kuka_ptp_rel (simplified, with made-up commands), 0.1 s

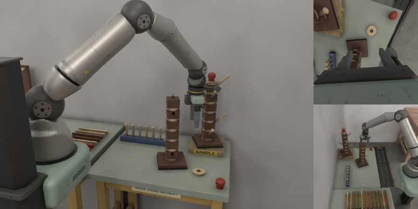R joints 60 44 23 89 -20 51 -139, 450 -406 952, 0 0 -100, -95 -32 0, 73. Torso joints 574. Base. Camera -635 -524 1391, 92 24 -32, 25 -97 1

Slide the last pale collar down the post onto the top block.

PTP_REL {A1 0.11, A2 2.07, A3 -0.69, A4 0.06, A5 -0.81, A6 -2.13, A7 0.00}
